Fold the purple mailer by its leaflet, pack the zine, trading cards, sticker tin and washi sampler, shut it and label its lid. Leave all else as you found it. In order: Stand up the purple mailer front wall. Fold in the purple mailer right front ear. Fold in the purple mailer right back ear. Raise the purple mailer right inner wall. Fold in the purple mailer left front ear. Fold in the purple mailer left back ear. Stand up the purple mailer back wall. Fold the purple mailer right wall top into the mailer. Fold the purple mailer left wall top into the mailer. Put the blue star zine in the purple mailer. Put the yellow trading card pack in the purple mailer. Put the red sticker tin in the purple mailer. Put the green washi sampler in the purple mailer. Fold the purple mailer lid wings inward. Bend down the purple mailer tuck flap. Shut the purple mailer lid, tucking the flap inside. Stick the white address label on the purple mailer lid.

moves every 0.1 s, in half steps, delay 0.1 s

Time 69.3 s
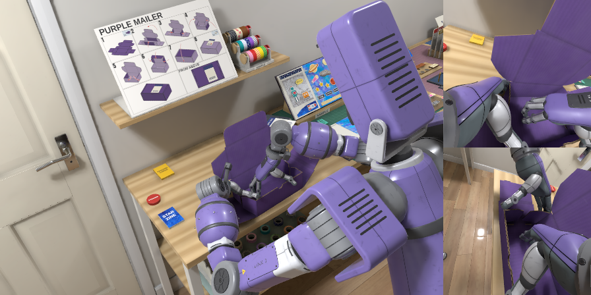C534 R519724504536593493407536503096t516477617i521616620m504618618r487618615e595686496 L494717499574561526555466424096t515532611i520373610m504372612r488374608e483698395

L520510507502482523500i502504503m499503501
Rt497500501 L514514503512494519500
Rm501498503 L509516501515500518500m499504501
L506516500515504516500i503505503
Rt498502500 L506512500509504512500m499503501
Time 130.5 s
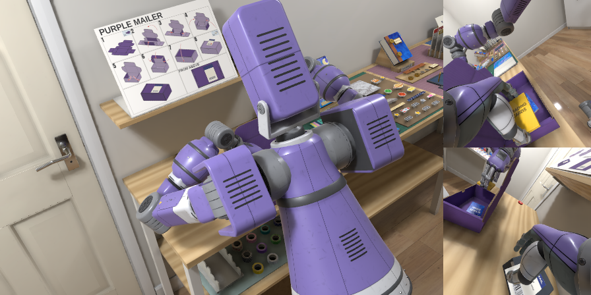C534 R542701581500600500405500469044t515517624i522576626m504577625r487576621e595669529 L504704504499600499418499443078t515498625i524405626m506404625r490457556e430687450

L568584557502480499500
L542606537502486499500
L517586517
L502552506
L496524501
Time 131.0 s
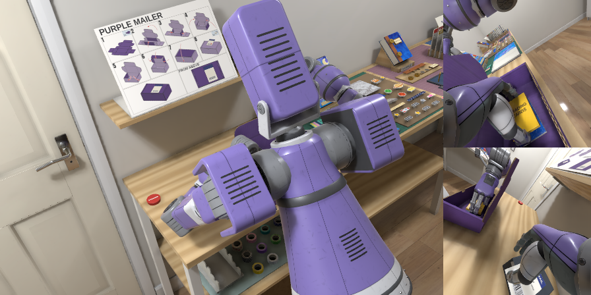C534 R542701581500600500405500469044t515517624i522576626m504577625r487576621e595669529 L517724515500600499425499433078t515498625i524405626m506404625r490457556e445697455

L498514501502498499500
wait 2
L498500501
hold
Lt500485500i500508501m500507500
L500502500t500494500i500503500m500503500
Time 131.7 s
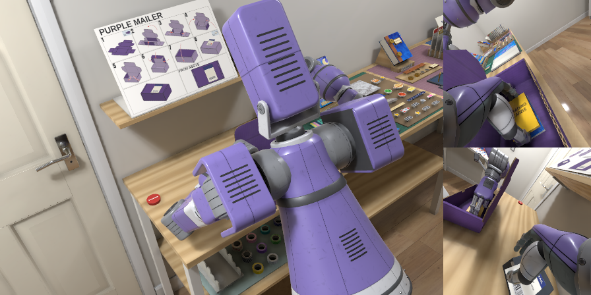C534 R542701581500600500405500469044t515517624i522576626m504577625r487576621e595669529 L517726515500600500426500433078t515498625i524405626m506404625r490457556e445699453

Lt500501500i500499500m500499500
L500502500t500501500
Lt500501500i500498500m500498500
Lt500502500i500498500m500498500
L500494500t500506500i500496500m500495500r500500501
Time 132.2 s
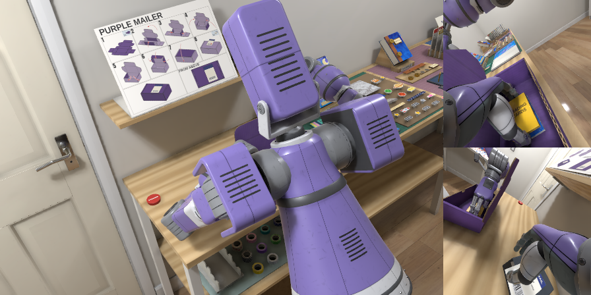C534 R542701581500600500405500469044t515517624i522576626m504577625r487576621e595669529 L517727515500600500426500433083t515500624i524403625m507402625r490457556e445699453

L497452497t500509499i500493499m500493500r500501505
L491400493i500496500m500495500r500503506
L466384475r500502507
L439398455500502500500t501502500r500501505e442450495
L420412443r500500504
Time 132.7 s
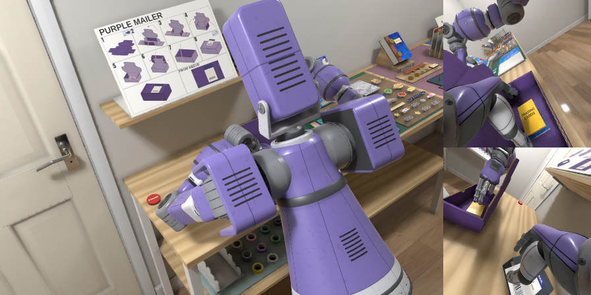C534 R542701581500600500405500469044t515517624i522576626m504577625r487576621e595669529 L512708512500600500426500433096t514509623i524396625m507396625r490460563e441693457

L413414437498502501500
L407420438
L402428442
L390438449498498501500
L384450457498494501500
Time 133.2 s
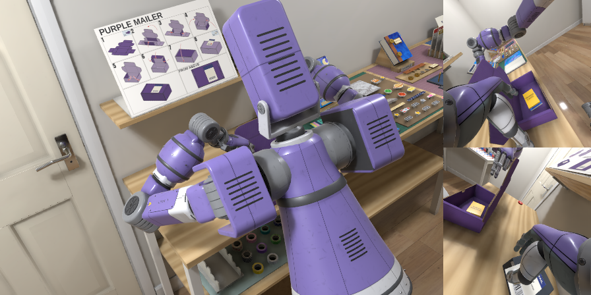C534 R542701581500600500405500469044t515517624i522576626m504577625r487576621e595669529 L488687496500600501425500434096t515510624i524397625m507396625r490460566e422680445

L376474474499488498500
L370498491499484498500
L373530511498480501500
L383552531500476500500
L393568544500474500500
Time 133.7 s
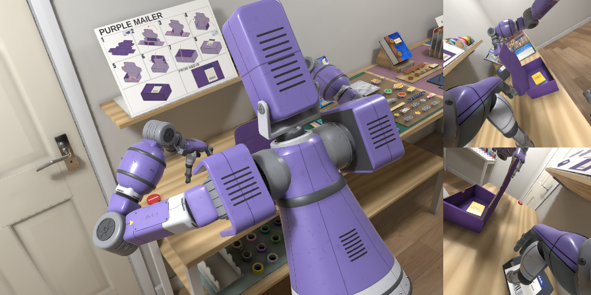C534 R542701581500600500405500469044t515517624i522576626m504577625r487576621e595669529 L456686493501600500435501424096t515510624i524397625m507396625r490460566e412673419

L399576550501474502500
L402580551501478502500
L402578551501482502500
L399576548501486502500
L394574548503490501500
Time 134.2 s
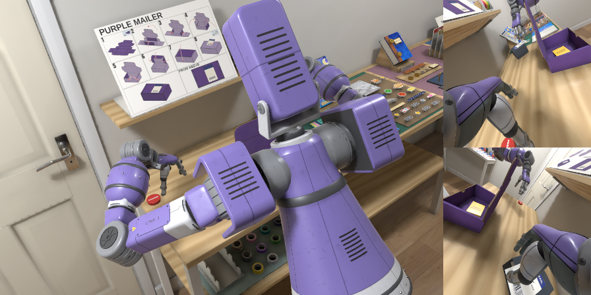C534 R542701581500600500405500469044t515517624i522576626m504577625r487576621e595669529 L430706506501600501451501413096t515510624i524397625m507396625r490460566e414677415

L394574548503494501500
L400570546501496502500
L437548531
L477518513
L497502503
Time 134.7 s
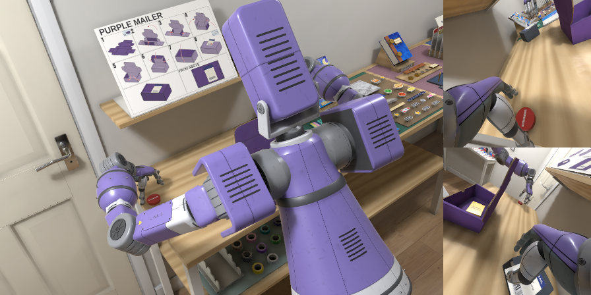C534 R542701581500600500405500469044t515517624i522576626m504577625r487576621e595669529 L407721516502600501455502411096t515510624i524397625m507396625r490460566e417681426

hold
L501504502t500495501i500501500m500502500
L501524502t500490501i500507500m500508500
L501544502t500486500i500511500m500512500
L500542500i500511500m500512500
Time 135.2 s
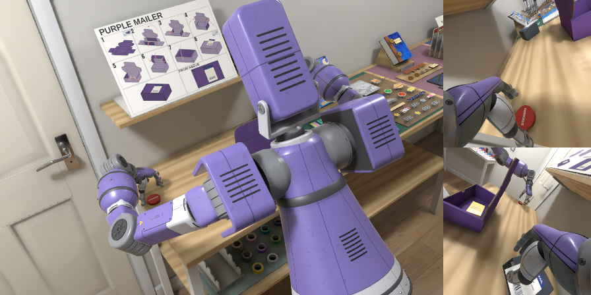C534 R542701581500600500405500469044t515517624i522576626m504577625r487576621e595669529 L407725516501600501455502411086t516503625i524402626m507401625r490460566e417682426

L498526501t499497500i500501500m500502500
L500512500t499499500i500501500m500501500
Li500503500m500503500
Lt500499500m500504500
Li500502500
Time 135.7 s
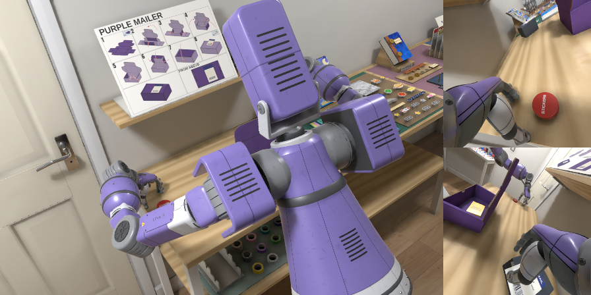C534 R542701581500600500405500469044t515517624i522576626m504577625r487576621e595669529 L407729516501600501455502411071t515496624i524410626m507410625r490460566e419684426

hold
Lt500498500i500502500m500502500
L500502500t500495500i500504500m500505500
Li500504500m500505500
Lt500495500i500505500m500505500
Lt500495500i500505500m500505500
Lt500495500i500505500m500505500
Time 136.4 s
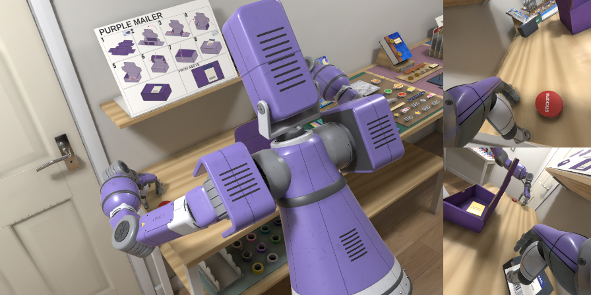C534 R542701581500600500405500469044t515517624i522576626m504577625r487576621e595669529 L407729516501600501455501411062t515493624i524416626m506416625r490460566e419684426

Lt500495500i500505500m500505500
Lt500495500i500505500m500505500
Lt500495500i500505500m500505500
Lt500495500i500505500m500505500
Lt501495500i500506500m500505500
